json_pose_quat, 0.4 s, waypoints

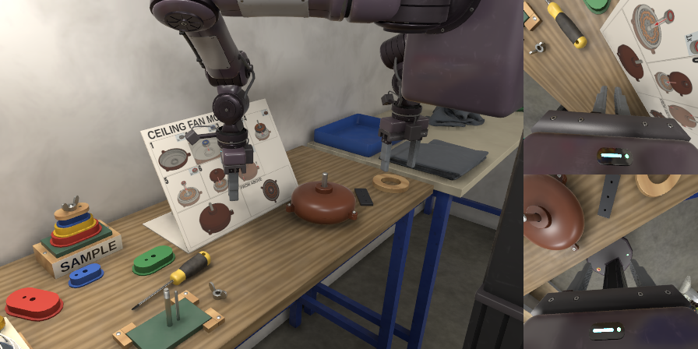R 241 -159 161, 0 0 -100, -41 -91 0, 70. L 453 208 132, 0 -1 -100, 81 -59 1, 13. Base. Camera -215 796 577, 64 -65 -41, -71 -70 1
{"right": {"position": [0.241, -0.159, 0.161], "rotation": [0.002, -0.977, 0.212, -0.001], "gripper": 0.070}, "left": {"position": [0.453, 0.208, 0.132], "rotation": [0.003, 0.891, 0.454, 0.000], "gripper": 0.013}, "base": [0.000, 0.000, 0.000]}

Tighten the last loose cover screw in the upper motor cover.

{"done": true}
